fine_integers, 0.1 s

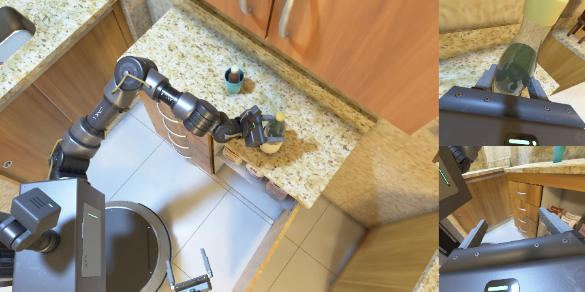R 414 -80 746, -19 97 -14, 97 20 10, 110. L 754 276 929, 89 5 -45, 6 -100 0, 61. Camera 522 -122 1999, 4 32 -95, 99 -11 0
41427,-8024,74635,-11000,-14767,-10736,11000,75397,27617,92948,-26490,-742,-16293,6144

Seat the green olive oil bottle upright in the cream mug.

41327,-8085,74688,-10974,-14788,-10777,11000,75196,27542,91746,-26481,-740,-16295,5142
